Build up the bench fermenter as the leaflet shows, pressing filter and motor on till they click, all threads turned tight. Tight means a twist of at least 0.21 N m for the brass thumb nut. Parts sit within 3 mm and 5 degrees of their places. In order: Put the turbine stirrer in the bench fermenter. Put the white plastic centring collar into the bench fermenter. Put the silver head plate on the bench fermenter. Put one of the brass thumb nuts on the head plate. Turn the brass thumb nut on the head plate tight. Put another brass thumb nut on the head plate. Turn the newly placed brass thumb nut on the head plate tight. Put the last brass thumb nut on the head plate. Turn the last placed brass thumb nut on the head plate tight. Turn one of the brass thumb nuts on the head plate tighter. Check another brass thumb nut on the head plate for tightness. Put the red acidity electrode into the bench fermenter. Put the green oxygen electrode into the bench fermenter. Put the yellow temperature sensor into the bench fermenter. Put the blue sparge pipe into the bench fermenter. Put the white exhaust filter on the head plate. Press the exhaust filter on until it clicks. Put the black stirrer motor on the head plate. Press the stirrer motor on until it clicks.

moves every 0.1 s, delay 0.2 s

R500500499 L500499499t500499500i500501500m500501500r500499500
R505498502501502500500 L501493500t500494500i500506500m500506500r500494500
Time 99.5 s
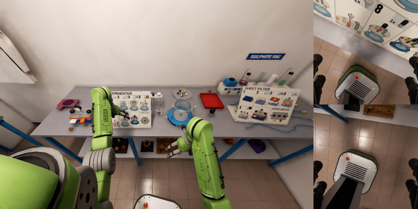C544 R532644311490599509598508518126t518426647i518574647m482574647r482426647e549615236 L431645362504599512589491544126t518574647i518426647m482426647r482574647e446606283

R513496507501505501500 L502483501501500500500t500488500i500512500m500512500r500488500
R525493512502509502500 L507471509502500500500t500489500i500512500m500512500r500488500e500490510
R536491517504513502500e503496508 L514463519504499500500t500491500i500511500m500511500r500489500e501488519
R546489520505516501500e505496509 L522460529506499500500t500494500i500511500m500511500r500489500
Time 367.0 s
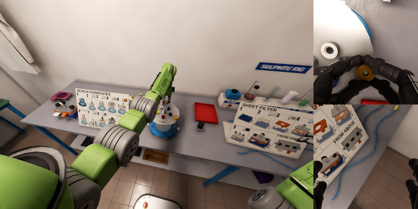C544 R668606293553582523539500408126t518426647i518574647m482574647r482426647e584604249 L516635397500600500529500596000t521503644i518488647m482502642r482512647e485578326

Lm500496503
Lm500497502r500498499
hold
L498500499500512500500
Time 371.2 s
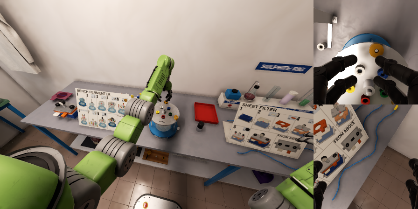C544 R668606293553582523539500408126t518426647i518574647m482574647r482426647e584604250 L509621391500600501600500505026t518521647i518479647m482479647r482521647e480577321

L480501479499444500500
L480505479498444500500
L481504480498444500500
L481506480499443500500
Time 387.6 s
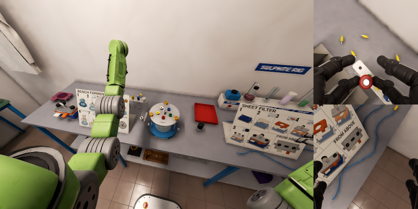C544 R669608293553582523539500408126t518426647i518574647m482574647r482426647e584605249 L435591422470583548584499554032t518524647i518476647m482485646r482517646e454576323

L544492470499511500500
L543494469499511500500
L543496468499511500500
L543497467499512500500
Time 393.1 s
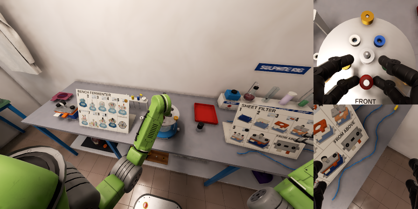C544 R669608294553582523539500408126t518426647i518574647m482574647r482426647e583605250 L509628367510583555598500481038t518528647i518473647m482482646r482520646e469618277

L499489499m500493500r500505500
L498479501i500501499
Re500499500 L490469508500495500500e507487516
L480465518500490500500i500501500m500498501
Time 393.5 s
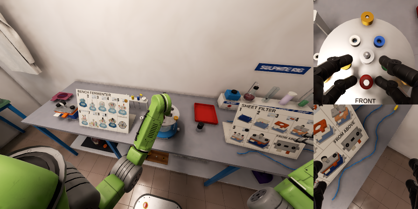C544 R669608294553582523539500408126t518426647i518574647m482574647r482426647e584605250 L509626367510583555598500481039t518527647i518472647m482476646r482525646e469616278

L468470530500484500500
L459478539500479500500
L454485542500477500500
L452487543501478500500
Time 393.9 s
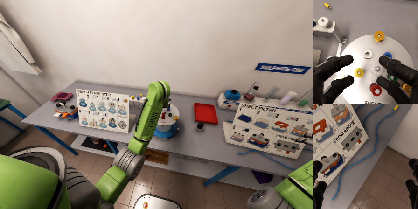C544 R668608294553582523539500408126t518426647i518574647m482574647r482426647e583605250 L502614374503583555600500494038t518527647i518473647m482474647r482526646e471610286

L451489542501479500500
L451490541501479500500
L449492540501479500500
L448494540501480500500
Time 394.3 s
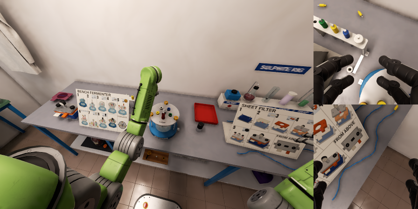C544 R668608294553582523539500408126t518426647i518574647m482574647r482426647e583605249 L482609392486584553597500526037t518527647i518473647m482473647r482526646e470601300

L447498539501481501500
L446501538502482501500
L446506536502483500500
L447513534502484500500
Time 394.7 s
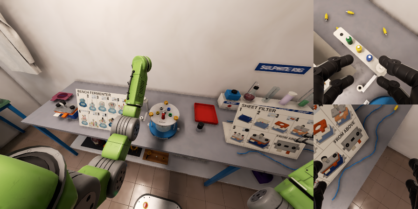C544 R669608293553582523539500408126t518426647i518574647m482574647r482426647e583605249 L457606411469584545583501556037t518527647i518473647m482473647r482526646e463589317

L454528528501487500500
L464542521501490500500
L478551512502494500500
L490553505
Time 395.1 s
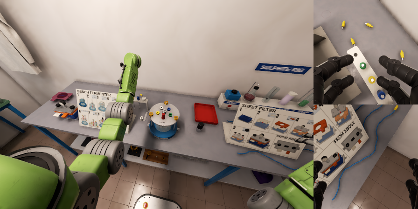C544 R669608293553582523539500408126t518426647i518574647m482574647r482426647e584605249 L438613423460584538570501572037t518527647i518473647m482473647r482526646e458583326

L498546500
L501534499
L501524499
L500518498
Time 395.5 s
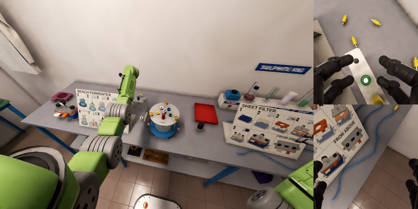C544 R669608293553582523539500408126t518426647i518574647m482574647r482426647e584605249 L432635427458583536565500576037t518527647i518473647m482473647r482526646e456590327

L500509498
L500504498500500500500
hold
hold
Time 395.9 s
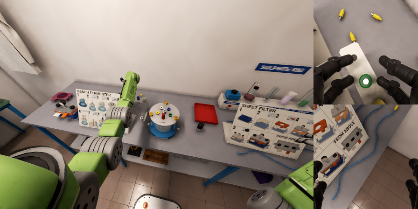C544 R669608293553582523539500408126t518426647i518574647m482574647r482426647e584605249 L432641427458583537566500575037t518527647i518473647m482473647r482526646e455593326

hold
R499499499
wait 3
L500499498m500509502r500491502
Lm500515497r500486498
Lm500516496r500485497
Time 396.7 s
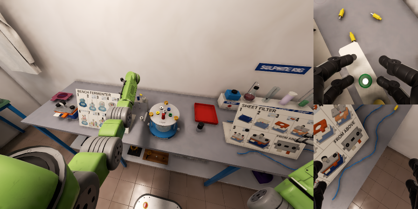C544 R669608293553582523539500408126t518426647i518574647m482574647r482426647e584605249 L432641427458583537566500575037t518527647i518473647m482474647r482526646e456592326

Lm500517494r500484495
Lm500517493r500484494
Lr500484493
Lr500484493
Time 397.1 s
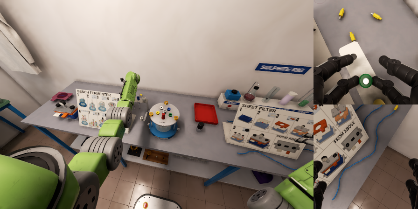C544 R669608293553582523539500408126t518426647i518574647m482574647r482426647e584605249 L433641427458583537566500575037t518527647i518473647m482484646r482516646e456593326

hold
hold
L499491499
L499482499
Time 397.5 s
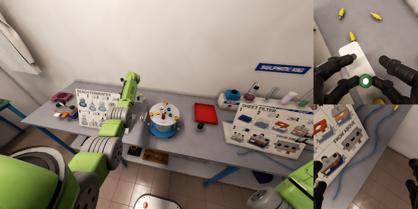C544 R669608293553582523539500408126t518426647i518574647m482574647r482426647e584605249 L433641427458583537566500575037t518527647i518473647m482484646r482516646e456593326

L499470498
L500461498
L500452498
L500447498
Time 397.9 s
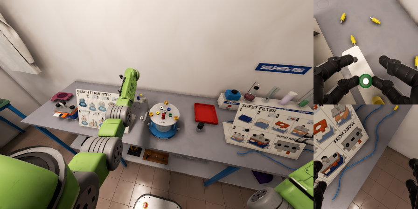C544 R669608293553582523539500408126t518426647i518574647m482574647r482426647e584605249 L432632427458583537566500575037t518527647i518473647m482484646r482516646e456591326

L499444498
L501444498
L509448493500503500500
L520453487500506500500
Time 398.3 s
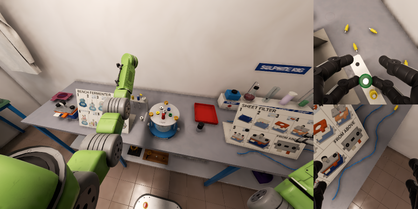C544 R669608293553582523539500408126t518426647i518574647m482574647r482426647e584605249 L433607427458583537566500575037t518527647i518473647m482484646r482516646e456577329

L531462481499509500500
L539469478499512500500
L543477475499514500500
L544482473500515500500
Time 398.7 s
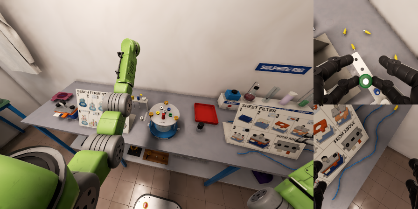C544 R669608293553582523539500408126t518426647i518574647m482574647r482426647e584605249 L443592421462583541573500568037t518527647i518473647m482484646r482516646e459573326

L544486472500515500500
L545488471499516500500
L545490470498517500500
L544492469499517500500
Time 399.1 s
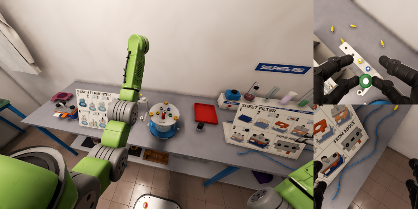C544 R668608293553582523539500408126t518426647i518574647m482574647r482426647e583605249 L464584410473582550588500547037t518527647i518473647m482484646r482516646e467576316

L544495469499518500500
L544496469499518500500
L543498469499519499500
L542500469499519499500
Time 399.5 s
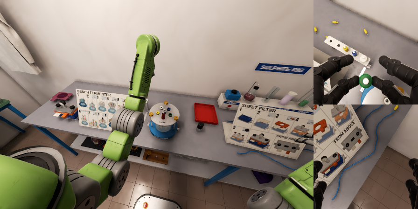C544 R668608293553582523539500408126t518426647i518574647m482574647r482426647e583605249 L481581399485583554596500526037t518527647i518473647m482484646r482516646e471579310

L541502469499519500500
L540503470499519500500
L539506470499519500500
L537509471499518500500
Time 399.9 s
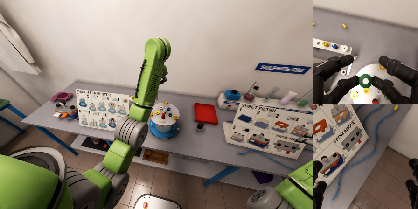C544 R668608293553582523539500408126t518426647i518574647m482574647r482426647e583605249 L500581386500583556600500499037t518527647i518473647m482484646r482516646e476582301

L535513473499518499500
L532517476499517499500
L523521482500512500500
L514522488500507500500
